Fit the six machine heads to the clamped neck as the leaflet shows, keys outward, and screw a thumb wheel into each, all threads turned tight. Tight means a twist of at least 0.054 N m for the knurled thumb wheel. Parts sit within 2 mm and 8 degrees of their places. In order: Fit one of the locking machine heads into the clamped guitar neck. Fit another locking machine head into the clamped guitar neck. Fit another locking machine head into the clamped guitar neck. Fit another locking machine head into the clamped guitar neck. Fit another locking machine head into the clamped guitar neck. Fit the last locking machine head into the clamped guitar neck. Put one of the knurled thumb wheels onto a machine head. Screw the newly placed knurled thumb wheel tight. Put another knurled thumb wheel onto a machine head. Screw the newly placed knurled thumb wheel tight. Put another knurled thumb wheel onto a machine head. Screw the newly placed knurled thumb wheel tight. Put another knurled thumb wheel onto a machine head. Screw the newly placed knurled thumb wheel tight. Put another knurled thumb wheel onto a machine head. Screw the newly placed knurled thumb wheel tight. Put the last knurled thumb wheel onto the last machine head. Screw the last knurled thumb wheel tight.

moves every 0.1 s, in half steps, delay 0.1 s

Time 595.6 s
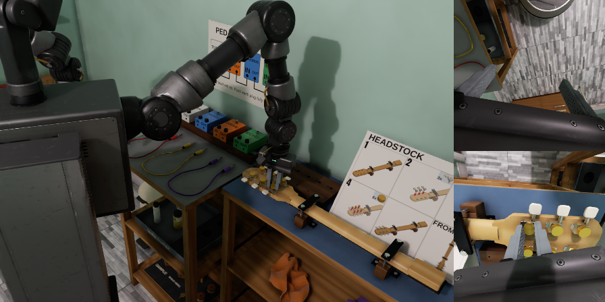C532 R544686497500600500412500547018e529555500 L380657527500600500406500467110e342550489

hold
R500502500500498500510
hold
hold
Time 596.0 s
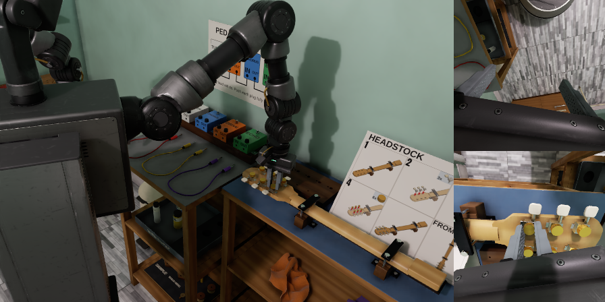C532 R544686497500600500412500548024e529555499 L380657527500600500406500467110e342550489

hold
R498498500500474500500
R498498500500426500500e492502511
R500498500500388500500
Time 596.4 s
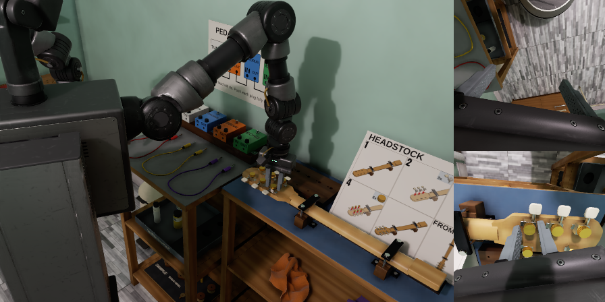C532 R544687497500600500409500542028e529555500 L381657527500600500406500467110e342550489

R500500498500374500500e489504517
R500500500500372500500
R500500498500372500500
R500498500500372500500e491504517
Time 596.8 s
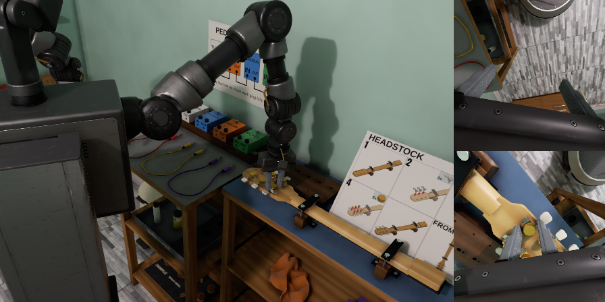C532 R544687497500600500408500462028e528556503 L381657527500600500406500467110e342550489

R500498498500372500500
R500500502500372500500
R498500502500370500500e492506515
R498500500500370500500
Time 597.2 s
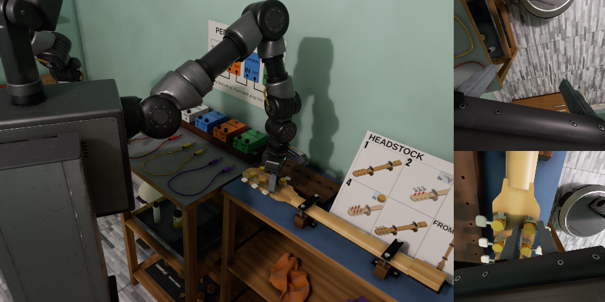C532 R544686497500600500472500404028e526557505 L380657527500600500406500467110e342550489

R500498498500372500500e489506517
R500500500500372500500
R500500500500370500500e489508517
R498500500500372502500
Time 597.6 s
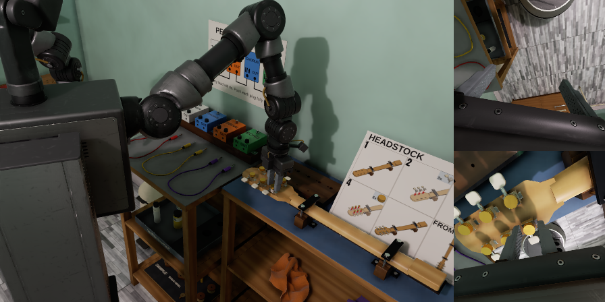C532 R544686497500600500558500418028e524558509 L381657527500600500406500467110e342550489

R500498498500372500500e492506515
R500498500500372500500
R500498500500370500500e492508515
R500500500500370502500
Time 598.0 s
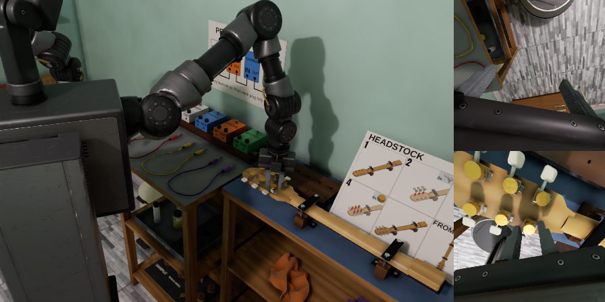C532 R544686497500600500600500494028e523559512 L381657527500600500406500467110e342550489

R500500498500372500500e492508513
R500500500500372500500
R500498500500374500500e490508515
R498498500500372502495
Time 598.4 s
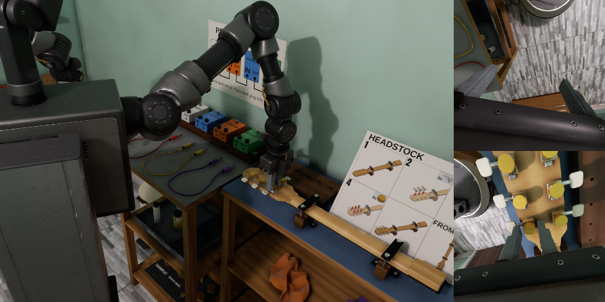C532 R544686497501600500567500574028e521561514 L381657527500600500406500467110e342550489

R498500498500370502500e492510515
R500500500500398500495
R500500498500446500495
R500500500500484500495
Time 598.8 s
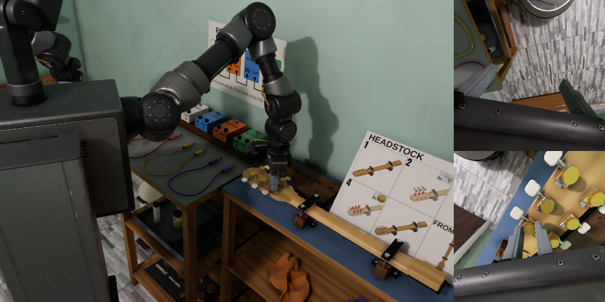C532 R544686497500600500490500599021e519562517 L381657527500600500406500467110e342550489

hold
R500500500500500500495
hold
hold
R500500500500550500500
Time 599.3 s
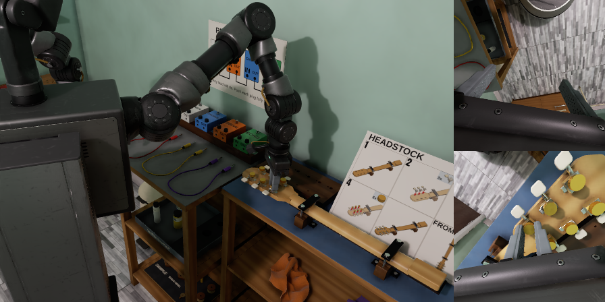C532 R544686497500600500482500598018e519563517 L381657527500600500406500467110e342550489

R500500500500600500500e505494491
R500500500500628500500
R500500500500630500500e508494489
R500500500500628498500
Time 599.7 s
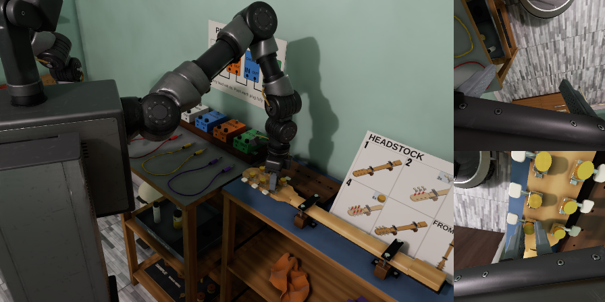C532 R544686497500600499547501588018e520561515 L381657527500600500406500467110e342550489

R500500500500626498500e508494489
R500500500500628498500
R500500500500630500500e508494487
R500500500500628500500
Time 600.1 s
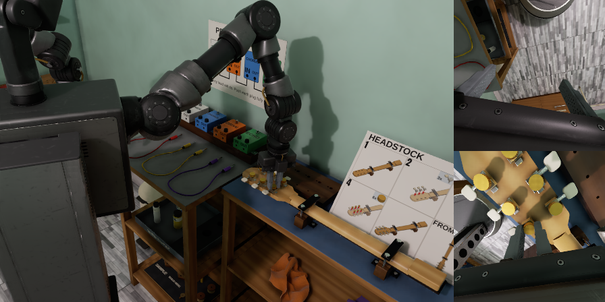C532 R544686497500600499598500519018e522560513 L380657527500600500406500467110e342550489

R500500500500628498500e508494487
R500500500500626498500
R500500500500628498500e506494489
R500500500500628500500
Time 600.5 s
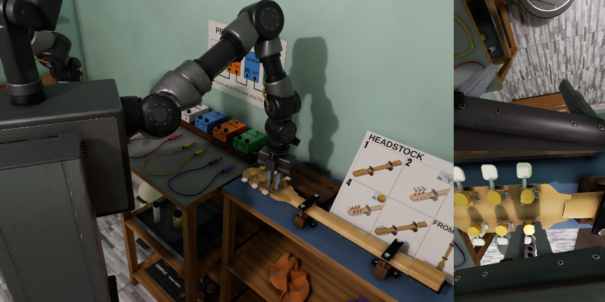C532 R544686497500600500576500435018e524558509 L380657527500600500406500467110e342550489

R500500500500628500500e506494489
R500502500500628500500
R500502500500628498500e508496489
R500502500500628500500
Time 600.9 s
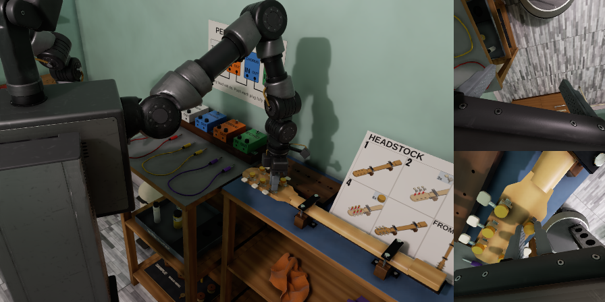C532 R544686497500600500497500400018e525557507 L380657527500600500406500467110e342550489

R500502500500628500500e508496489
R500502500500628500500
R500502500500630500500e506498489
R500502500500628500500
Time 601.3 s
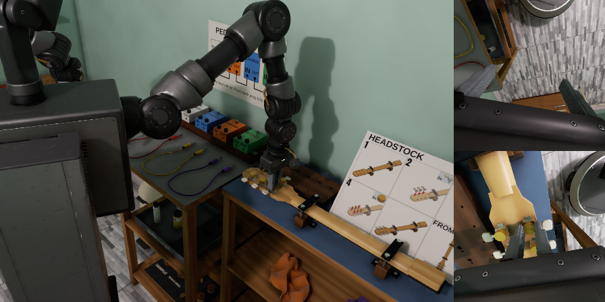C532 R544686497500600500420500440018e527556504 L380657527500600500406500467110e342550489

R500502500500630500500
R500502500500628500500e510498487
R500502500500620500500
R500502500500578500500
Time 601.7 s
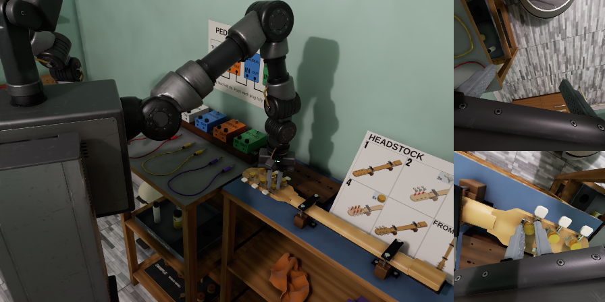C532 R544686497500600500403500524018e529556501 L380657527500600500406500467110e342550489

R500502500500532500500
hold
hold
R500502500500500500510
hold
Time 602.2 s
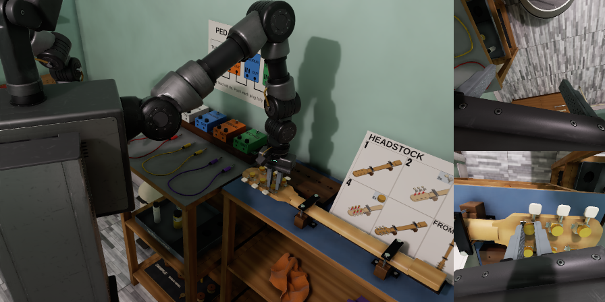C532 R544686497500600500412500547018e529555500 L380657527500600500406500467110e342550489

hold
hold
R498498500500492500500
R498498500500450500500
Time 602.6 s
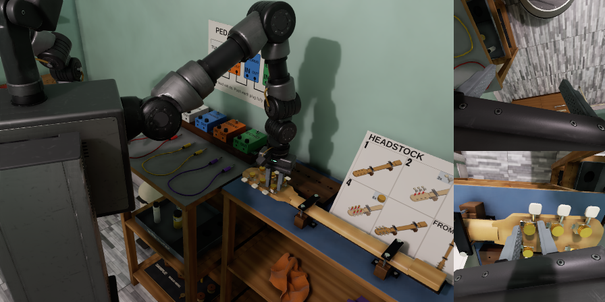C532 R544687497500600500412500547028e529556500 L381657527500600500406500467110e342550489

R498498500500406500500e492502513
R500500498500380500500
R500500500500376500500e489504517
R500500500500374502500
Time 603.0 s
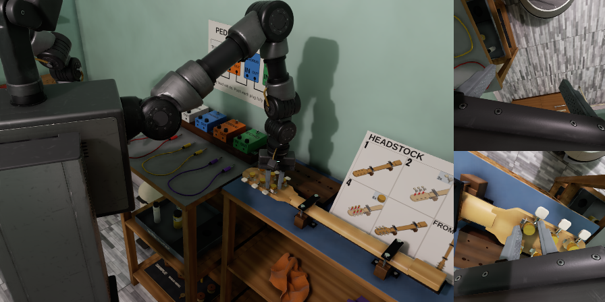C532 R544687497500600500400500496028e528556501 L380657527500600500406500467110e342550489

R500498500500374500500e489504517
R500498498500374500500
R498498500500374500500
R500500500500376500500e492506515
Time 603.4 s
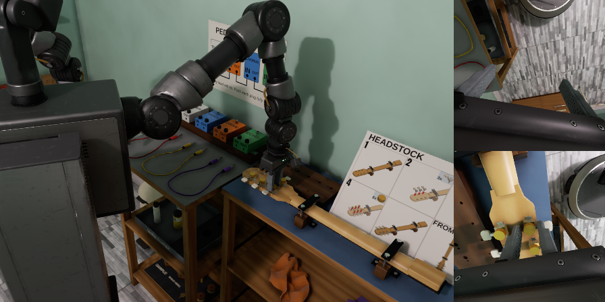C532 R544687497500600500440500420028e527557504 L381657527500600500406500467110e342550489

R500500500500374500500
R500500500500374500500e491506517
R498498500500376500500
R500500498500376500500e492506515
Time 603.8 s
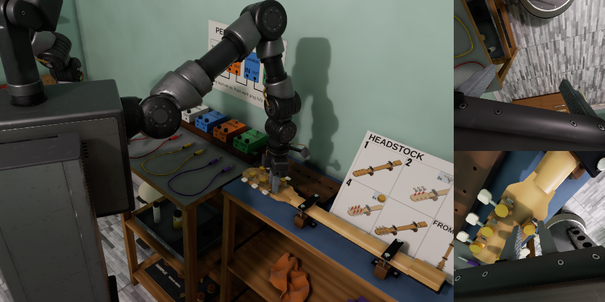C532 R544687497500600500524500403028e525558507 L381657527500600500406500467110e342550489

R500500500500374500500
R500500500500372502500e492508515
R500498500500374502500
R500498500500374500500e492508513
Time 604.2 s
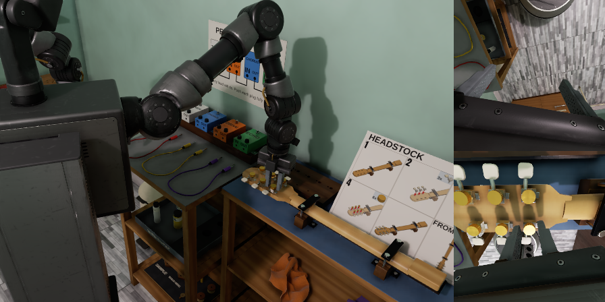C532 R544687497500600500590500456028e523559510 L381657527500600500406500467110e342550489

R500498500502374500495
R498500500500374500500e492510515
R500500498500382500500
R500500500500424500495
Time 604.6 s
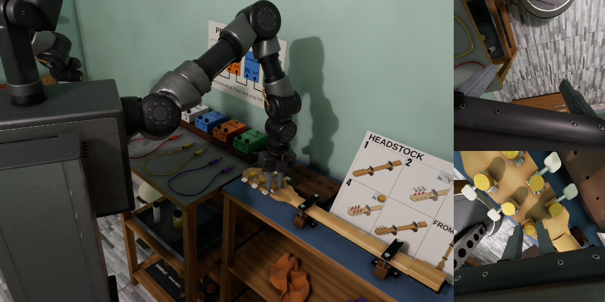C532 R544686497500600500591500541023e522560513 L381657527500600500406500467110e342550489

hold
R500500500500494500495
hold
hold
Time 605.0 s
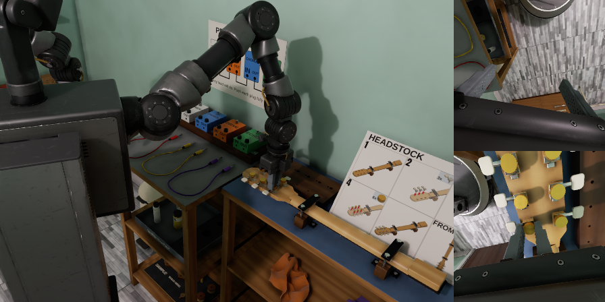C532 R544686497500600500572500569018e521560514 L380657527500600500406500467110e342550489

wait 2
R500500500500546500500e500500500
R500500500500590500500
R500500500500614500500e508496489
R500500500500616500500
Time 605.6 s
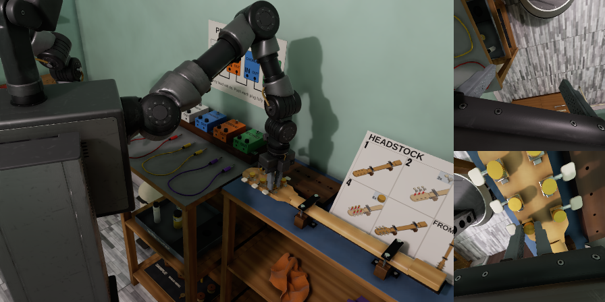C532 R544686497500600499589500545018e522560513 L380657527500600500406500467110e342550489

R500500500500618500500e508496489
R500500500500618500500
R500500500500616498500e506496489
R500500500500616498500
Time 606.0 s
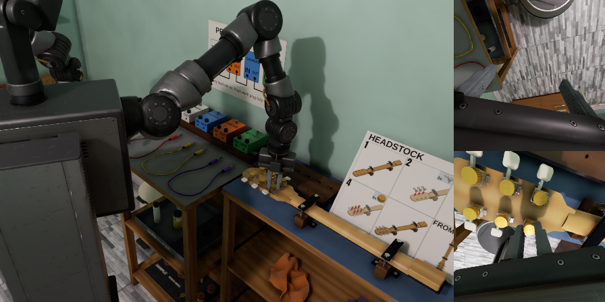C532 R544686497500600500594500466018e523559510 L380657527500600500406500467110e342550489

R500500500500616498500e506496489
R500500500500616500500
R500500500500618500500e508496489
R500500500500618500500
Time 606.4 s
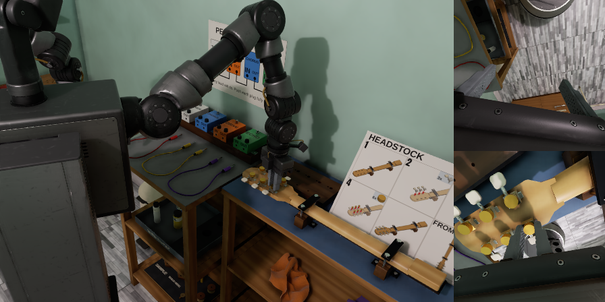C532 R544686497500600500540500408018e525558508 L380657527500600500406500467110e342550489

R500500500500616498500e506496489
R500500500500618498500
R500500500500618500500e506496489
R500500500500616500500
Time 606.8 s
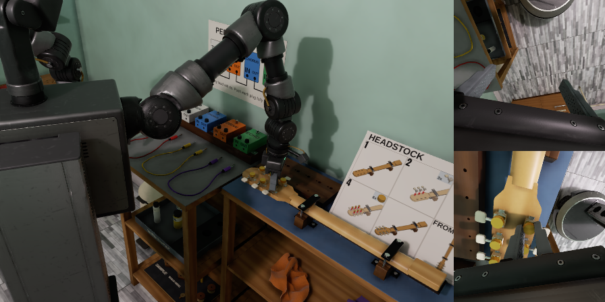C532 R544686497500600500460500409018e526557505 L380657527500600500406500467110e342550489

R500500500500618500500e508496489
R500500500500618500500
R500500500500618500500e508498489
R500500500500616498500
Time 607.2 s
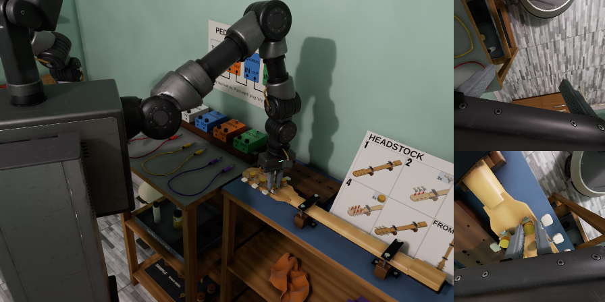C532 R544686497500600500406500467018e528556502 L380657527500600500406500467110e342550489

R500500500500616498500
R500500500500610500500e506498487
R500500498500572500500
R498500498500532500500
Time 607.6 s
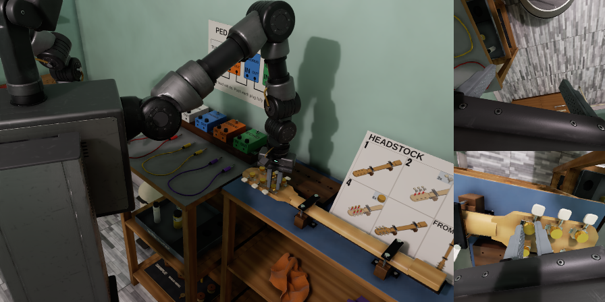C532 R544686497500600500410500544019e529555500 L380657527500600500406500467110e342550489

hold
R500500500
R500500500500500500505
R500500500500500500513
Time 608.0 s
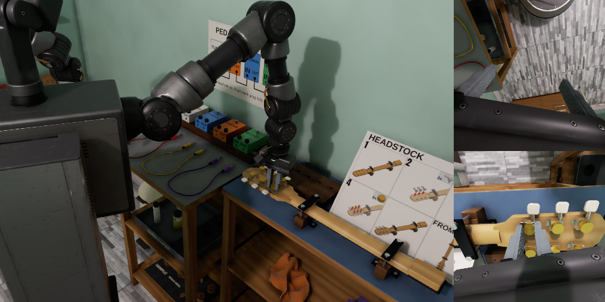C532 R544686497500600500417500556018e529555499 L380657527500600500406500467110e342550489

hold
hold
hold
hold
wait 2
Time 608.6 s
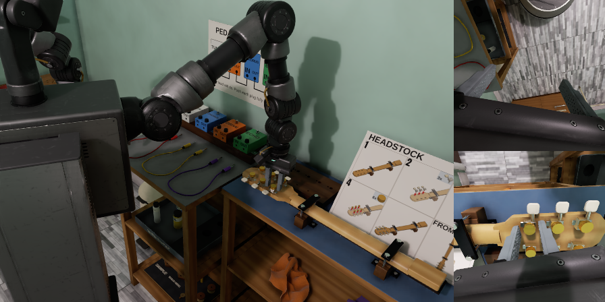C532 R544687497500600500417500556031e529555499 L381657527500600500406500467110e342550489

hold
R500494500
R500484500
R496468497
R493448493
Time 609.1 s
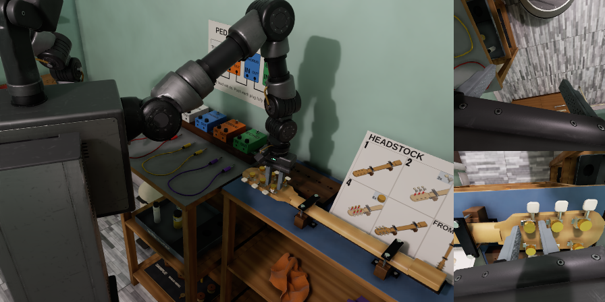C532 R544685497500600500417500556031e529554499 L381657527500600500406500467110e342550489

R484430484500500500529
R472418470e446428480
R459414460e439424473
R452414453e438420455
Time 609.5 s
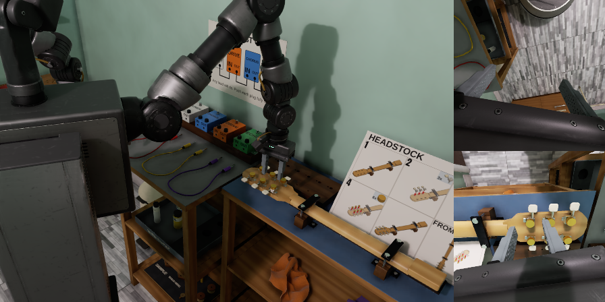C532 R540670493500600500417500556051e521543496 L381657527500600500406500467110e342550489

R456432457e475428397
R470460471500500502500e527456340
R488482484e563494319
R499488490e553514360
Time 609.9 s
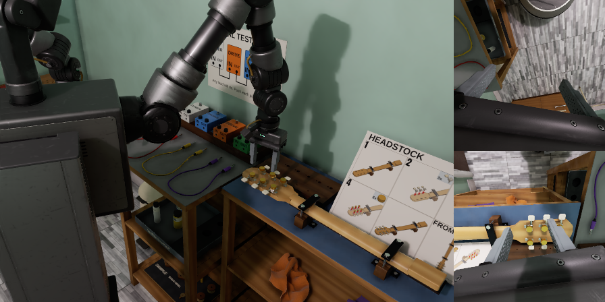C532 R532658486500600500417500556060e516529477 L380657527500600500406500467110e342550489

R499488494e531514414
R494490499498500498500e515508456
hold
hold
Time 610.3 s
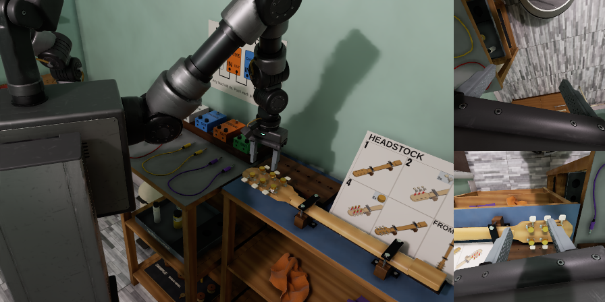C532 R532656484500600500417500556060e523531455 L381657527500600500406500467110e342550489

hold
hold
hold
hold
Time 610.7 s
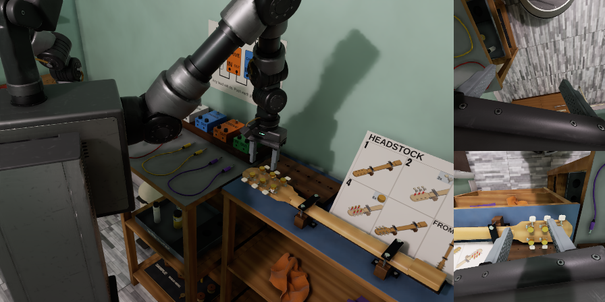C532 R532656484500600500417500556060e523531455 L381657527500600500406500467110e342550489

hold
hold
R500500500
hold
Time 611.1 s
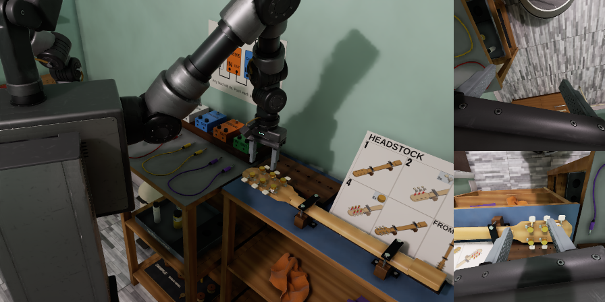C532 R532656484500600500417500556060e523531455 L380657527500600500406500467110e342550489

hold
hold
hold
hold
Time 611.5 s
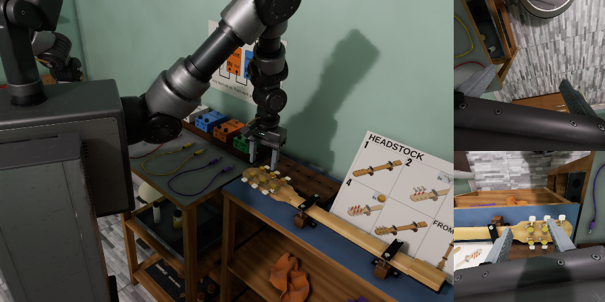C532 R532656484500600500417500556060e523531455 L381657527500600500406500467110e342550489

hold
hold
hold
hold
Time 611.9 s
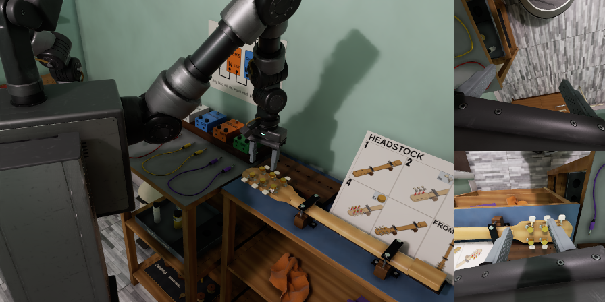C532 R532657484500600500417500556060e523531455 L381657527500600500406500467110e342550489

done
